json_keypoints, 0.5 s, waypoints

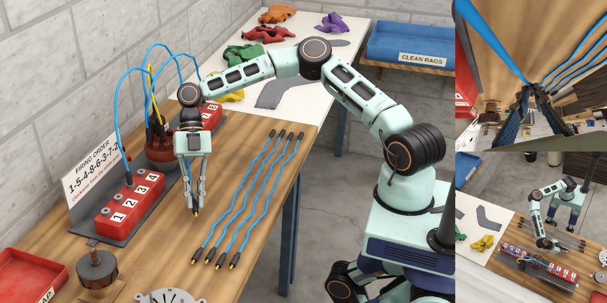R 536 174 63, -28 59 -75, -84 -53 -10, 14. Base. Camera 52 1094 924, 32 -76 -56, -93 -38 -2
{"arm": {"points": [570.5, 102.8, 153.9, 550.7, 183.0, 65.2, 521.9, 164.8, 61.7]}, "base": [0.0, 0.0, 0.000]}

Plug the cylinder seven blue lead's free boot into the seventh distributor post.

{"arm": {"points": [581.4, 49.9, 227.0, 585.5, 97.6, 116.4, 573.9, 82.1, 111.2]}}
